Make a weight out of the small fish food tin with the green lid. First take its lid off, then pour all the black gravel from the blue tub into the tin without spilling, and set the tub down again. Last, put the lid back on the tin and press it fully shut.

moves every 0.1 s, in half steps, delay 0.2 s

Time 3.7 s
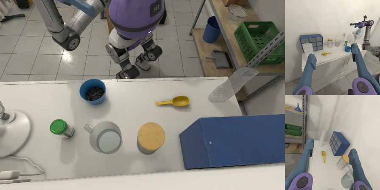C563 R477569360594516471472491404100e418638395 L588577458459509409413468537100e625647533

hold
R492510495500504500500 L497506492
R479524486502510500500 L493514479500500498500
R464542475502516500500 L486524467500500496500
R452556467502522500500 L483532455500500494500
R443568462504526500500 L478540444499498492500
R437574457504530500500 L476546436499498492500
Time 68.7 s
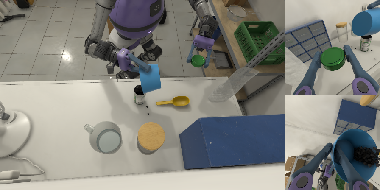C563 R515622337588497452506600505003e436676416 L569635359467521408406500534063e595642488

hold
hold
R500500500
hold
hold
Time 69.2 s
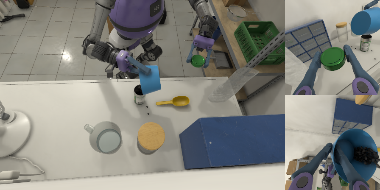C563 R514622335588499453506599509003e436675414 L570635359467521408406500534063e595642488

hold
hold
hold
hold
hold
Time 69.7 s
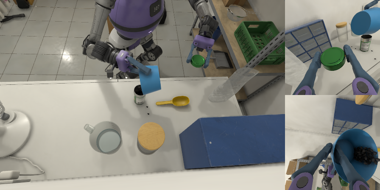C563 R514622335588499453506599509003e436675414 L570635359467521408406500534063e595642488

R505502484518498501500
R508504472528496502500
R497500492506500498500
R486498521476504494500
R493498538462508493500
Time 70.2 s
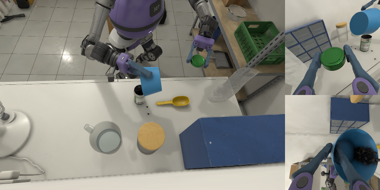C563 R515622332589504454506598519003e436673411 L569635359467521408406500534063e595642488

R504498532466508496500
R500500506494502498500
R492500475524494500500
R501502464536490501500
R510504469534492500500
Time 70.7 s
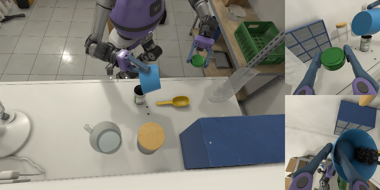C563 R513622336587495452510599507003e437677416 L569635359467521408406500534063e595642488

R500502494508500499500
R484496521476506496500
R491496537462510495500
R506498534466508496500
R500500506494500498500
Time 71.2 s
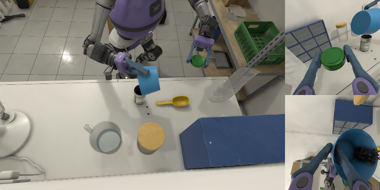C563 R513622337587491451512599502003e438678418 L569635359467521408406500534063e595642488

R490500475524494500500
R499504462536490501500
R512504469534490500500
R500502494508500499500
R484498521476508496500
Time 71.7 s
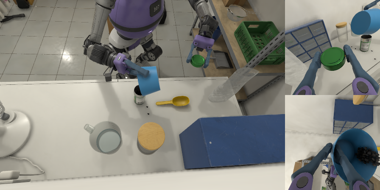C563 R514623332589499455512597521003e437674412 L570635359467521408406500534063e595642488

R491496537462510495500
R506498534466510496500
R502500506494502498500
R490500475524492500500
R497502462536488499500
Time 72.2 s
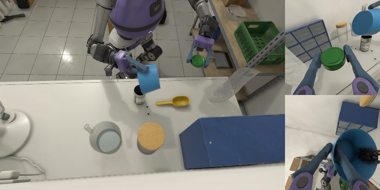C563 R512622337586488451516599504003e440681421 L570635359467521408406500534063e595642488

R510506469534490498500
R498504494506500496500
R477498520476508492500
R487498537465512491500
R506500534467512492500
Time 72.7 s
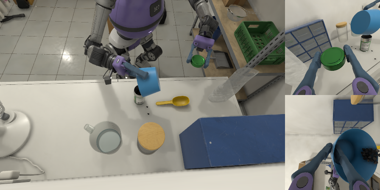C563 R510623334588490453518597513003e439679418 L569635359467521408406500534063e595642488

R498500506494502494500
R482502475524490496500
R495504462536486499500
R516506469532488498500
R500502494506498496500
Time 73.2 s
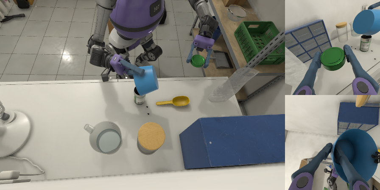C563 R509623333587487453523596516003e440680419 L569635359467521408406500534063e595642488

R475498520478510492500
R485498537465516491500e540544563
R508500535468514492500
R500502504494502494500
R480502475522488496500
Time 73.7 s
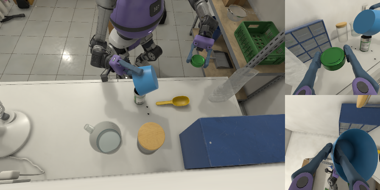C563 R508624338583475450529596500003e446685427 L570635359467521408406500534063e595642488

R493504463536482499500
R516506469532484498500
R502504494506498496500
R475500520478512492500
R482498535467520492500
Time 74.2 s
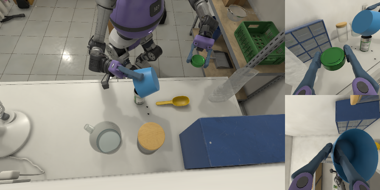C563 R507625333586479454532593518003e443681420 L570635359467521408406500534063e595642488

R504500534468518492500
R506502506494502494500
R496500478520488497500
R492500477518488499500
hold
